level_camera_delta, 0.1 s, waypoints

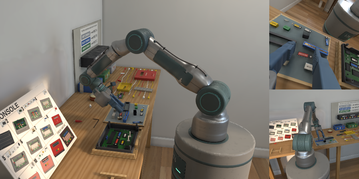R -52 617 1330, 72 69 -10, -4 -10 -99, 56. Base. Camera 660, 1 35 94, 100 -4 0

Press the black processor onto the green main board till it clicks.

R501516495500500500500 B500501500
